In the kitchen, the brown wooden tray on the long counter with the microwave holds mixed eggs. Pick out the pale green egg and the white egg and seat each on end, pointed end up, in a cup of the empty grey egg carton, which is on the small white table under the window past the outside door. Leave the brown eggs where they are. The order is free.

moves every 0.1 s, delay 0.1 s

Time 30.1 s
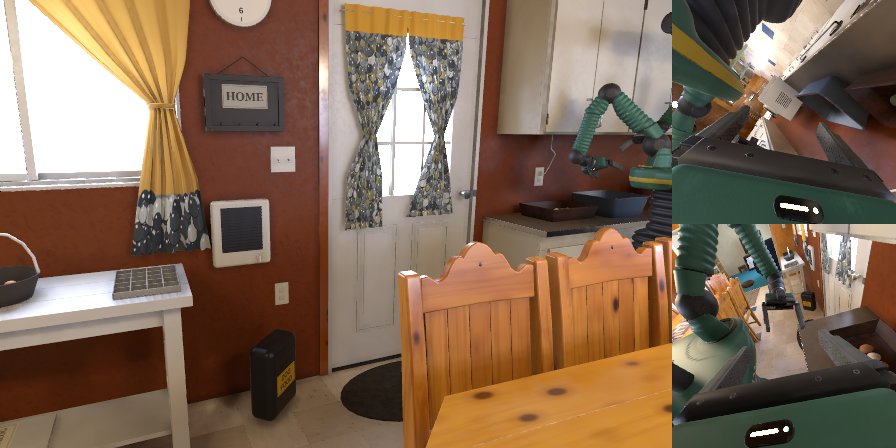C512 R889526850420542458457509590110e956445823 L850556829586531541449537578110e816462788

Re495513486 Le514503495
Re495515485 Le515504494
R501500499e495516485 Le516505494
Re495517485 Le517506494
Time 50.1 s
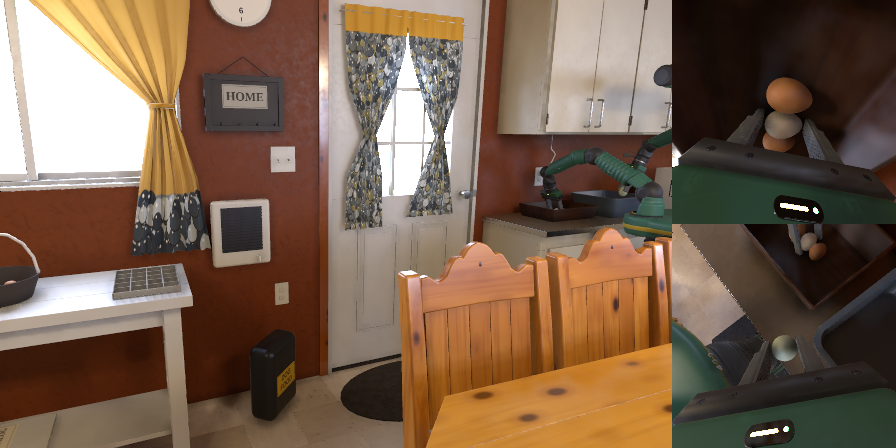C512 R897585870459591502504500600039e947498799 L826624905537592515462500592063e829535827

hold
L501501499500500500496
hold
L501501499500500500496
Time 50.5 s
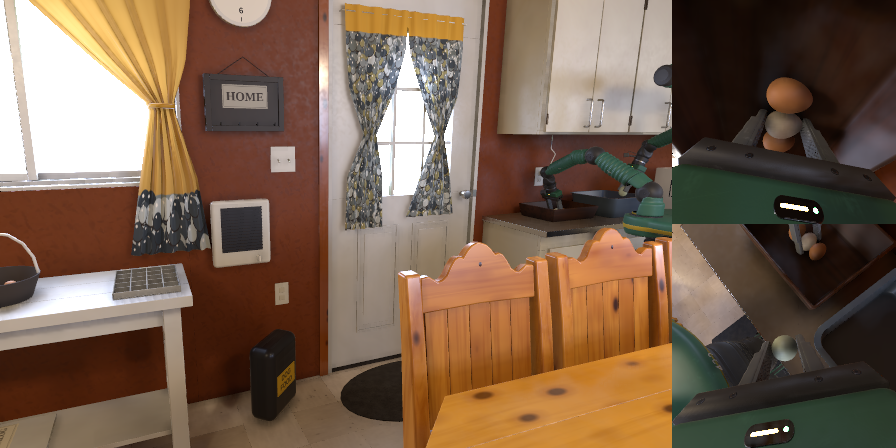C512 R897585870459591502504500600039e947498799 L826624905537592516462500592056e829535826

hold
L500500499500500500496
hold
hold
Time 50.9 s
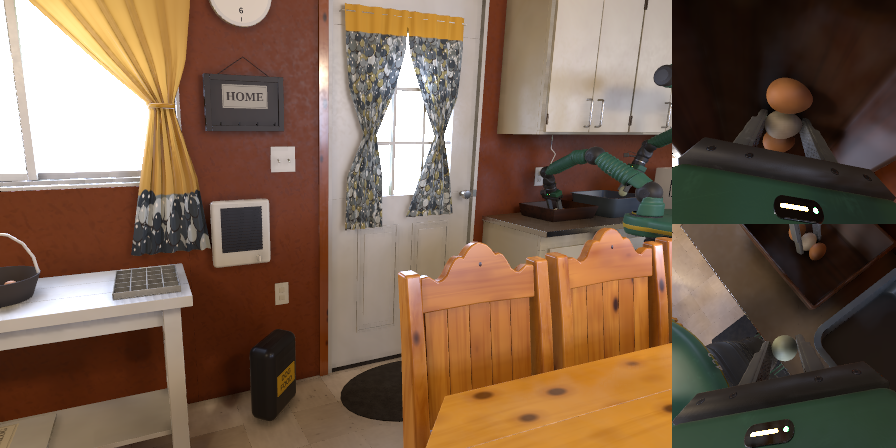C512 R897585870459591502504500600039e947498799 L826624905537592516462500592054e829535827

hold
L501496499
L501491499
L502483498501501500500
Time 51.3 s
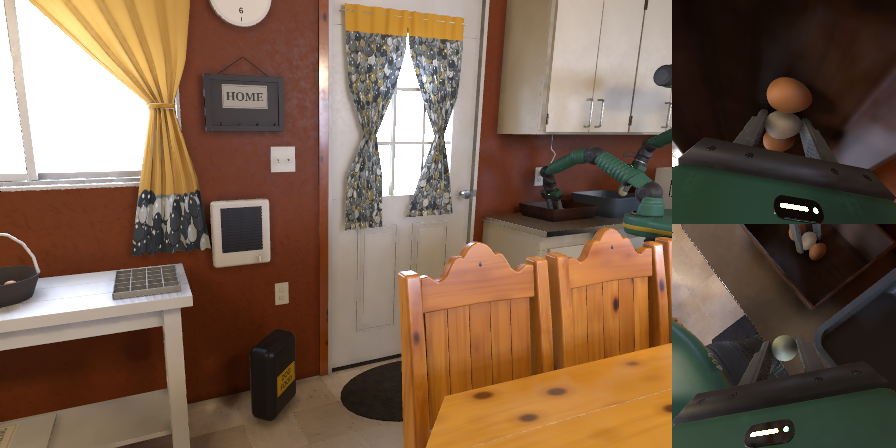C512 R897585870459591502504500600039e947498799 L826623905537592516462500592054e829535826

L503475496502502500500
L506468491505505500500
L509464487508508499500e500473476
L512464483511511499500e499471470
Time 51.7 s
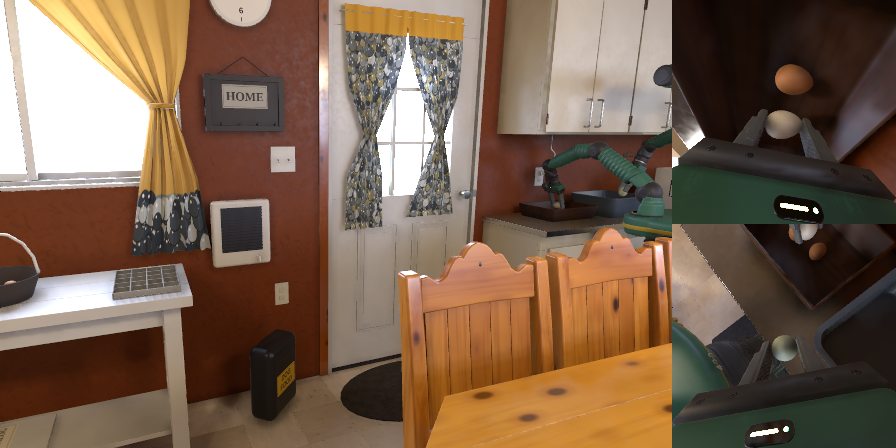C512 R897585870459591502504500600039e947498799 L828610902538590520468493594054e830525819

L513466481512513499500
L513475480512513499500
L513484480513513499500
L514489480513514499500
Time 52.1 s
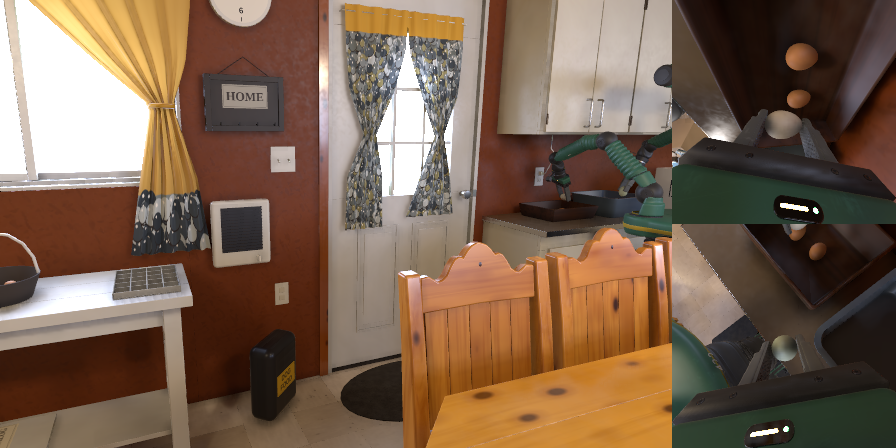C512 R897585870459591502504500600039e947498799 L833599894543585529486475596054e831515806

L514491479513514498500
L514492479513513498500
L513492480513513499500
L514491480513513499500
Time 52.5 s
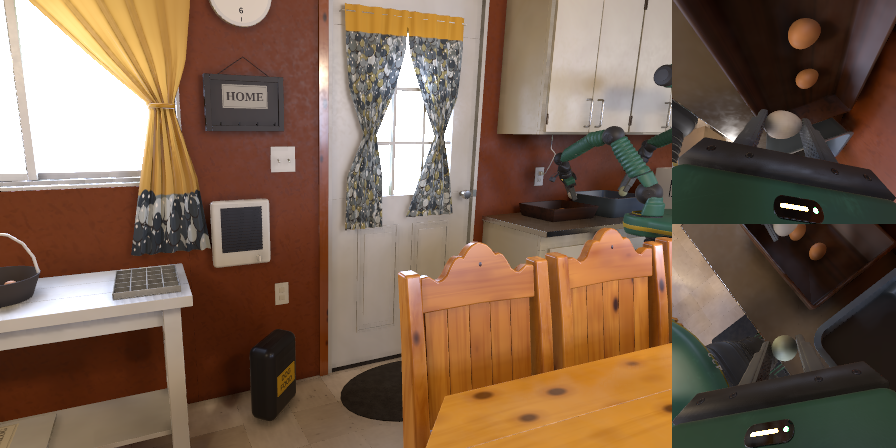C512 R897585870459591502504500600039e947498799 L838595885551578536503456590054e832509796

L515491479513514499500
L514492479513514499500
L514492479513513499500
L514491479513513499500
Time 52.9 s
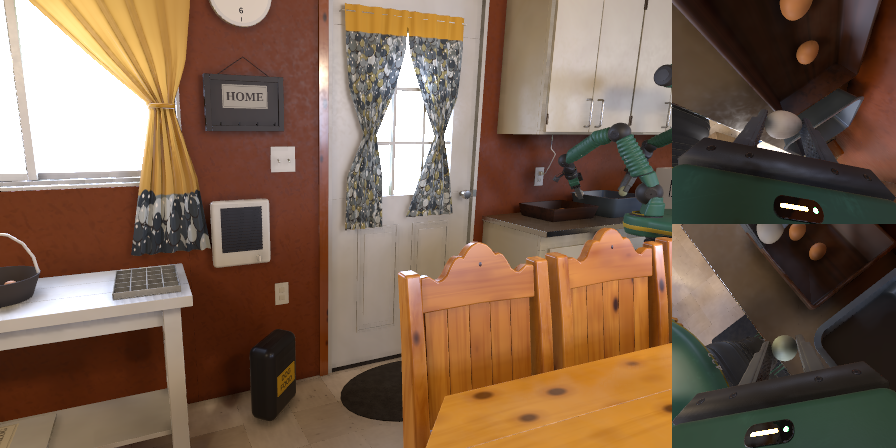C512 R897585870459591502504500600039e947498799 L844591877559570540519440577054e833506788

L514491478513514499500
L514492478513514499500
L514492479513513499500
L514491478513513498500
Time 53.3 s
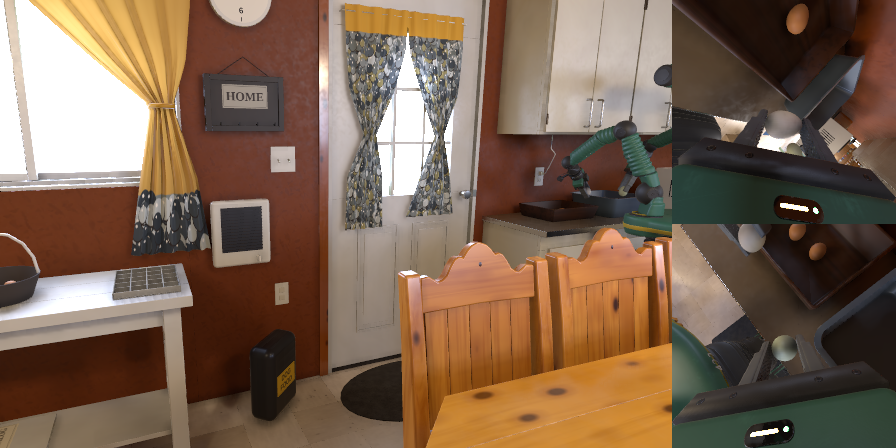C512 R897585870459591502504500600039e947498799 L849587868567562541532426559054e836504782

L515491478513514499500
L514492478513513499500
L514492479512513499500
L514492479512513499500
